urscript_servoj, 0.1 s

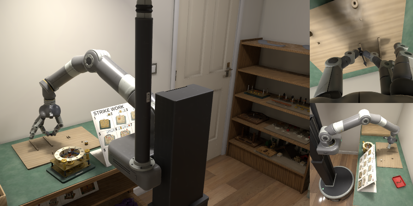R joints -7 60 12 64 -27 64 -69, 755 177 100, 3 6 -100, 35 94 6, 10, tips 0 -18 176, 30 99 175, 0 15 178, -30 100 175. Torso joints 850. Base. Camera -746 699 842, 71 -61 -35, -65 -76 3
servoj([-0.1211, 1.0463, 0.2068, 1.1134, -0.4629, 1.1134, -1.2046])
rq_move(238)
set_thumb([0.000, -0.018, 0.176])
set_index([0.030, 0.099, 0.175])
set_middle([0.000, 0.015, 0.178])
set_ring([-0.030, 0.100, 0.175])
set_torso([0.850])
set_base([0.000, 0.000, 0.0000])

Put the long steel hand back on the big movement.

servoj([-0.1093, 0.9158, 0.2235, 1.2674, -0.4517, 1.0935, -1.2000])
rq_move(255)
set_thumb([0.000, -0.012, 0.173])
set_middle([0.000, 0.004, 0.174])
set_ring([-0.030, 0.099, 0.175])
set_base([0.000, 0.000, 0.0003])
